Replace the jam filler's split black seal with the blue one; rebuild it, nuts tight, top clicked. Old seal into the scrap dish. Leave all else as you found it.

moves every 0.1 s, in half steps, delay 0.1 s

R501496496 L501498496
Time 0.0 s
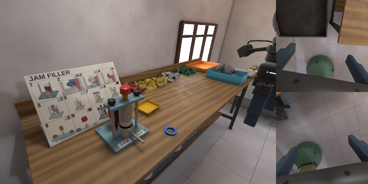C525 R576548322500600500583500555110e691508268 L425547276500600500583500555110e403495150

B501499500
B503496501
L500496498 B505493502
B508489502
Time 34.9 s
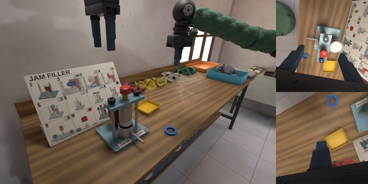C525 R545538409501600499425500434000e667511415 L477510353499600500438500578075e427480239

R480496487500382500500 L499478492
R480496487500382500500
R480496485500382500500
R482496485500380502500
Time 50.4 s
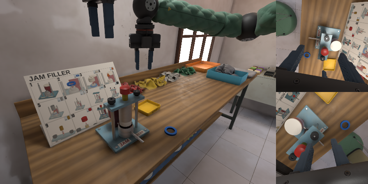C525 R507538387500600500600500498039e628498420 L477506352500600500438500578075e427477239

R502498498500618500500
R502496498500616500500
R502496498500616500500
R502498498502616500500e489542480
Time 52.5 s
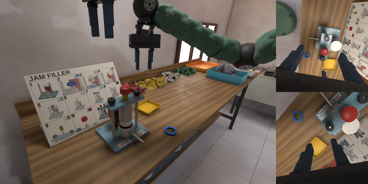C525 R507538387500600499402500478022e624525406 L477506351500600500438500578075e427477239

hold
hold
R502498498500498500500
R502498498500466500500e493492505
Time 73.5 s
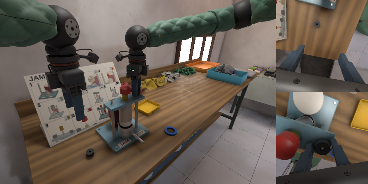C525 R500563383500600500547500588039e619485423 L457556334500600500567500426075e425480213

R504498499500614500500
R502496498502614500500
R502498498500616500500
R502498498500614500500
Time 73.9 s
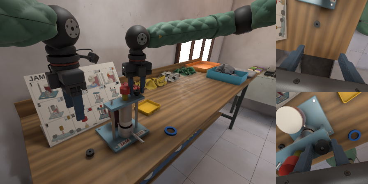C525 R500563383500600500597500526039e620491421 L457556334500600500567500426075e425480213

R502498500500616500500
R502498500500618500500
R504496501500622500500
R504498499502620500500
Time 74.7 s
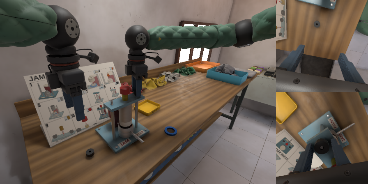C525 R500563383500600500514500401039e623505416 L457556334500600500567500426075e425480213

R504498501502620500500
R502498500502618500500
R502496498500618500500
R502498498500622500500
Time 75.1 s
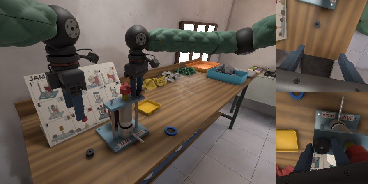C525 R500563384500600500434500425039e624513413 L457556334500600500567500426075e425480213

R504498499500618500500
R502498500502616500500
R504498501502582500500
R502498498500534500500
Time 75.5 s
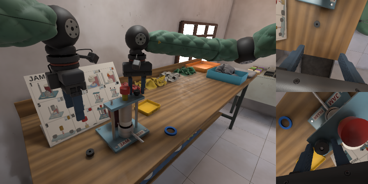C525 R500563383500600500400500498039e624522408 L457556334500600500567500426075e425480213

hold
R502496500
hold
hold
R504498499500500500461
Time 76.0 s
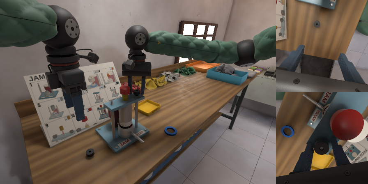C525 R500563383500600500400500504039e624522408 L457556334500600500567500426075e425480213

hold
hold
R502496500
hold
hold
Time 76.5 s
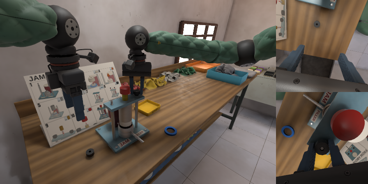C525 R501563383501600500400501504028e624522408 L457556334500600500567500426075e425480213

R502496500500482500500
R502496500500438502500
R502496500500400502500
R502496500500384502500
R502496500500380502500
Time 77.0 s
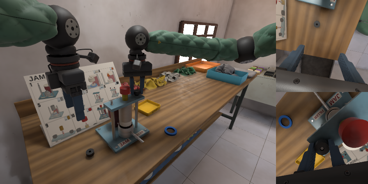C525 R501563383500600500410500457028e624515412 L457556334500600500567500425075e425480213

R502496500500380502500
R502496500500380502500
R500496500500378502500
R500496500500378502500
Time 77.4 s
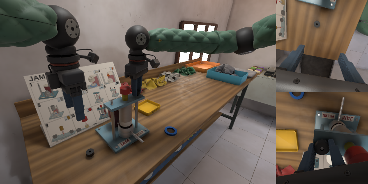C525 R501563383501600500473500404028e623506416 L457556334500600500567500426075e425480213

R500496500500380502500
R500496498500378502500
R500496498500378500500
R500496498500380500500
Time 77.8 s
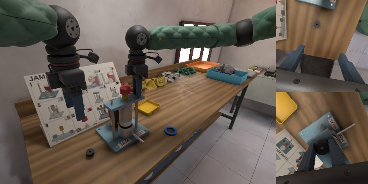C525 R501563384500600500556500417028e622499419 L457556334500600500567500425075e425480213

R500496498498382500500
R502496498498380500500
R502496498498382500500
R502496498500384500500
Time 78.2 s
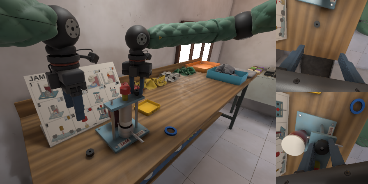C525 R501563384500600500599500487028e620492421 L457556334500600500567500426075e425480213

R502496498500384500500
R502496498500384500500
R502496498500386500500
R502496498500386500500
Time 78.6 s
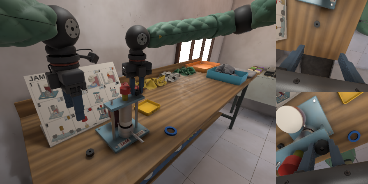C525 R500563384500600500577500564028e619486422 L457556334500600500567500426075e425480213

R502496498500386500500
R502496498500390500511
R502496498500428500500
R502496498500468500500
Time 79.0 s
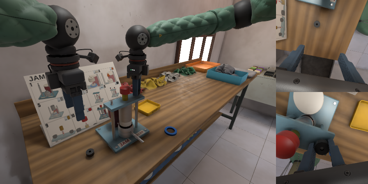C525 R500563383500600500511500599030e618481423 L457556334500600500567500426075e425480213

hold
R504498501500506500500
R504498501500542500500
R504498501500584500500
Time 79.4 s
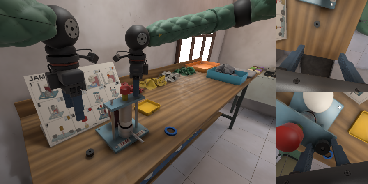C525 R500563383500600500508500600039e618482423 L457556334500600500567500426075e425480213

R504498501500608500500
R502496500500614500500
R502496498500616500500
R502498498500614500500
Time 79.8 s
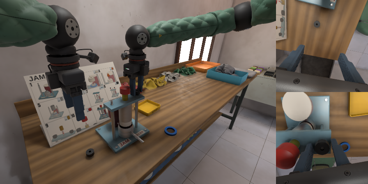C525 R500563383500600500574500567039e619487422 L457556334500600500567500426075e425480213

R504498501500616500500
R504498501500612500500
R502496500500616500500e497526492
R502498498500616500500
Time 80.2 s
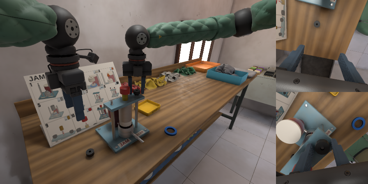C525 R500563383500600500600500492039e621493421 L457556334500600500567500426075e425480213

R502496500502620500500
R504498499502620500500
R504498499500620500500
R504498499500620502500
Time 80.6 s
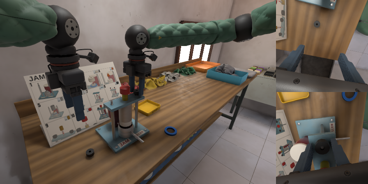C525 R500563383500600500559500420039e622499419 L457556334500600500567500426075e425480213

R502498500500620500500
R502498500500622500500
R502498500502622500500
R504498499502620500500
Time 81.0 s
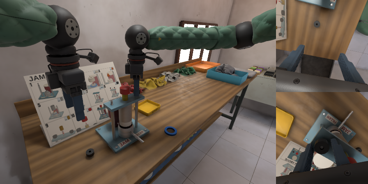C525 R500563383500600499478500403039e623507416 L457556334500600500567500426075e425480213

R504498499500618500500
R504498499500620500500
R502498500500618500500
R502496500500620500500
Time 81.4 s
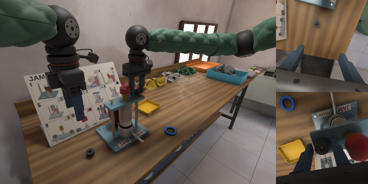C525 R500563383500600500412500453039e624516411 L457556334500600500567500426075e425480213

R502498500500596500500
R504498499500550500500
hold
hold
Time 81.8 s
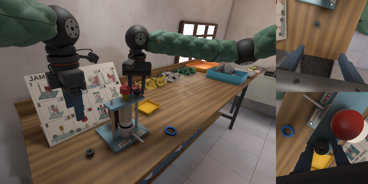C525 R500563383500600500400500505039e624521409 L457556334500600500567500426075e425480213

hold
R502498500502498500461
hold
R502496498500500500500
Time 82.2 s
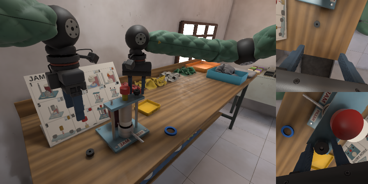C525 R501563383500600500400500504029e624521409 L457556334500600500567500425075e425480213

hold
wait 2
R502496498500474500500
R502496498500428500500
R502496498500394500500
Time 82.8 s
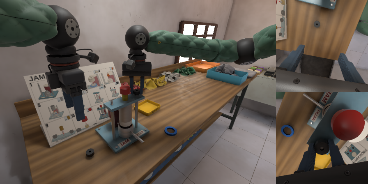C525 R501563383500600500400500491028e624518410 L457556334500600500567500426075e425480213

R502496498500384500500
R502496498500382500500
R502496498500382500500
R502496498500380500500
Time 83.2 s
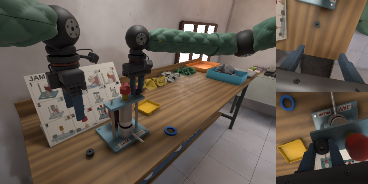C525 R501563383500600500439500421028e623509415 L457556334500600500567500426075e425480213

R502496498500378500500
R502496498500380500500
R502496498500380500500
R502496498500380500500
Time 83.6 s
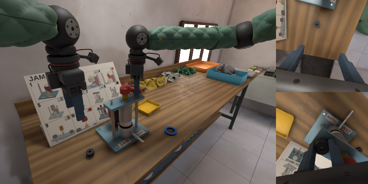C525 R501563383500600500520500402028e622501418 L457556334500600500567500426075e425480213

R502496498500378500500
R502496498500382500500
R502496498500378500500
R502496498500382500500
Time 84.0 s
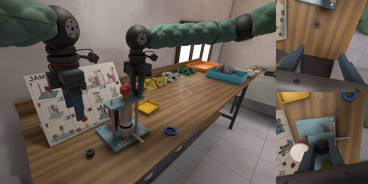C525 R501563383500600500587500451028e621494421 L457556334500600500567500426075e425480213

R502496498500384500500
R502496498500384500500
R502496498500384500500
R502496498500384500500
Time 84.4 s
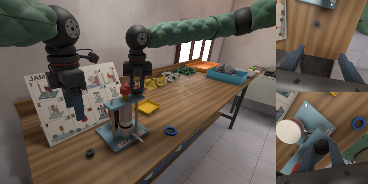C525 R501563383500600500595500531028e620488422 L457556334500600500567500426075e425480213

R502496498500384500500
R502496498500386500500
R502496498500388500500
R502494500500398500500
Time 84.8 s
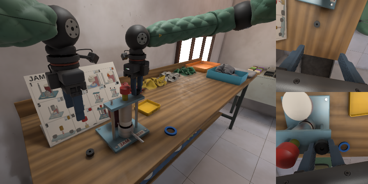C525 R500563383500600500542500591028e618482423 L457556334500600500567500426075e425480213

R502492500500436500500
R502490498
hold
hold
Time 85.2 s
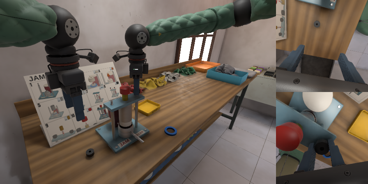C525 R500562383501600500504500600028e617480424 L457556334500600500567500426075e425480213

R502496500500500502500
hold
hold
R502480498500504500500 L514500516
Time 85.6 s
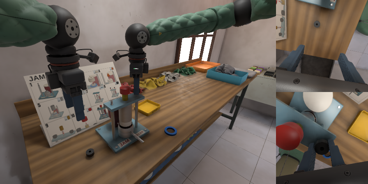C525 R500562383500600500504500600028e618480424 L457556334500600500567500426075e425480213

R506466501500508500500 L525504534
R516464504500508500500 L542506559e506516580
R531472513500508500500 L555504577e512518601
R552482530500510500500 L568502587e516522610
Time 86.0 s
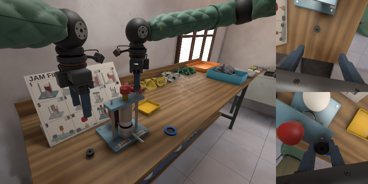C525 R502556384500600500509500600028e621477425 L463557343501600500567499425075e426482226

R570494549500512500500 L574504590e522526612
R576524560500514500500 L576508588e528526613
R572552563500514500500 L577512584e532526610
R566574558500514500500 L572518573
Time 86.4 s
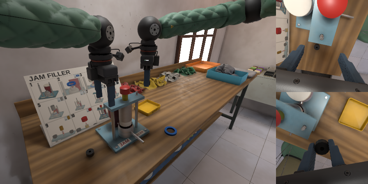C525 R515559394500600500518500598028e637478427 L478559361500600499567499426075e431487248

R558582549500514500500 L560520561
R555590540500514500500 L543518541
R555594536500516500500 L525516522
R557594527502514500500 L509522505
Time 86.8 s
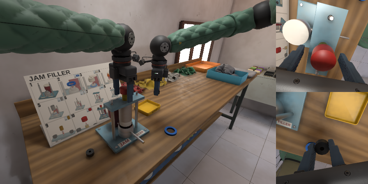C525 R527577405500600499527500596028e648485426 L489563373500600499567499426075e436491259

R560596521502514500500 L504528499
R559592513500514500500 L501520496
R557588508500514500500
R540570504502510500500e507528491 L498498498
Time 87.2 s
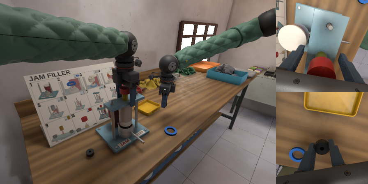C525 R540597409500600499537500593028e656493423 L490568373500600500567499425075e437493260

R524554500502508500500
R508538497
R503528496
R499512496
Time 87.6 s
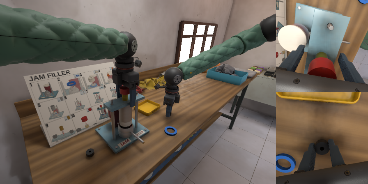C525 R544608409500600500542500591028e657496422 L490568373500600500567500425075e437493260

R501502496
hold
L502496498502500502460
L500496498500500500460
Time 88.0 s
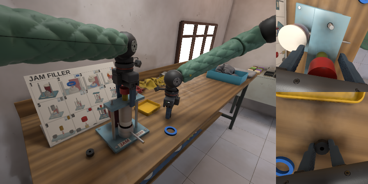C525 R544610409500600500542500591028e657497422 L490568373500600500567500426075e437493260

L501498496500500500460
L499498496500500500460
L501498496500500500490
L501498496500500500490
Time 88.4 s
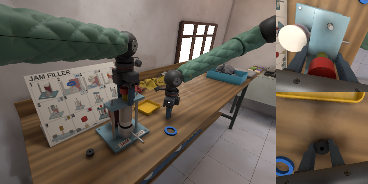C525 R544610409500600500542500591028e657497422 L490568373500600500567500426058e437493260

L501498496500500500490
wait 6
R496496497 L499500496
hold
hold
R501498496
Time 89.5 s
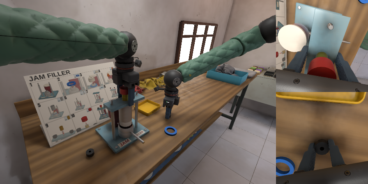C525 R544610409500600500542500591028e656497422 L490568373500600500567500426058e437493260

L499500496
R500498498500500500522
R500496498
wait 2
R500494498 L499498496
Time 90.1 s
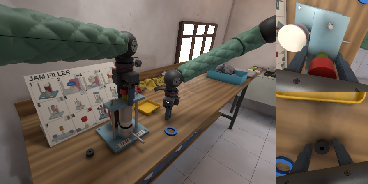C525 R544610409500600500542500591050e656497422 L490568373500600500567500426058e437493260

R500482498 L499484496
R499468496 L499468496
R495462491 L499452496e497478510
R488460486500498500500 L499446496e496474512
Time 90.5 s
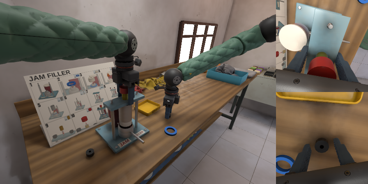C525 R544606409500600500542500591050e657495423 L489565373500600500567500426058e436491259

R477446474500494500500 L499446496
R463428466500490500523 L497444495
R453414463500490500500 L493438491
R446408458500490500500 L484426484
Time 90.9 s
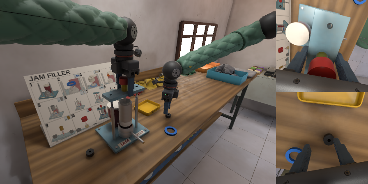C525 R538594404500600500537500593065e653490424 L489555373500600500567500426058e434486259

R445408460500490498500 L467426465
R441410459500488498500 L445434447
R439412459500488500500 L429462431e474478427
R437416458500490500500 L422486424e477486420
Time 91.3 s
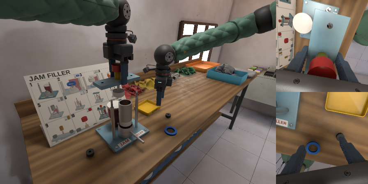C525 R526576397500600500530500595073e643484426 L481542365500600500567500426058e429479247

R429418461500490500500 L419508421e482492418
R423424460500490500500 L420518426e486500417
R419438458500490500500 L422524426e491502424
R416454453500490500500 L429522433e494502430
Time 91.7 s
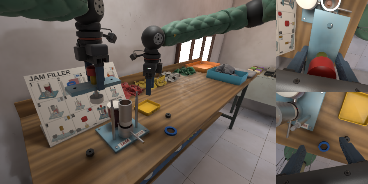C525 R511560389500600500523500597073e627479426 L464545350500600500567500425058e425478227

R415480447500488500500 L442516443e496502443
R419508444500488500500 L458508457e499504465
R437542446500490500500 L481498479e499502490
R458560455500490502500 L499494496e501502508
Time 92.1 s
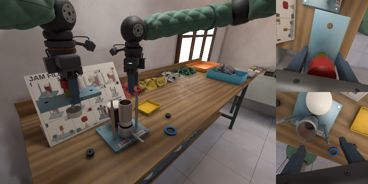C525 R493558378501600500515500599073e608482421 L452549339500600500567500425058e424477217

R480562473500492502500 Le502504516
R496554489
R502546498
R502542498
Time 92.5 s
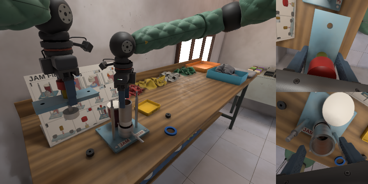C525 R489571373501600500511500599073e604488418 L452549339500600500567500425058e424477217

R503540496
R502536498
R502520500
R504506501 L502494500
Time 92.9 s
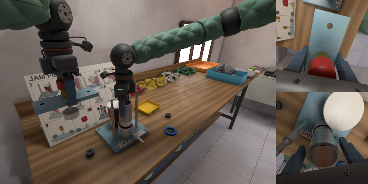C525 R488579373500600500511500599073e603492416 L452549339500600500567500426058e424477216

hold
R506498499500500500460
R504498499500500500460
R502498498500500500460
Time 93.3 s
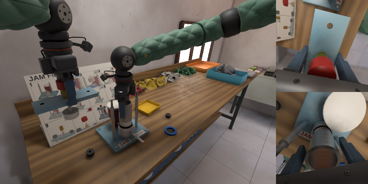C525 R489580373501600500511500599073e603492416 L452549339500600500567500426058e424477217

R502496500
R502496500500498500460
R504496501500500500490
R504496499500500500490
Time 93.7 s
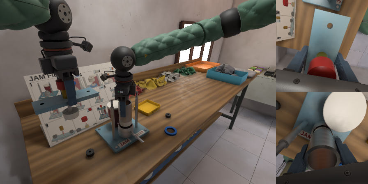C525 R488580373501600500510500599056e603492416 L452549339500600500567500426058e424477217

R504496499500500502490
hold
R502496500500500500500
hold
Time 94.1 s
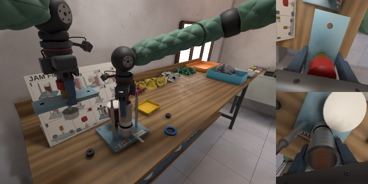C525 R489580373500600500510500599056e603492416 L452549339500600500567500426058e424477217

hold
hold
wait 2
R506496501 L506494501
L508492503
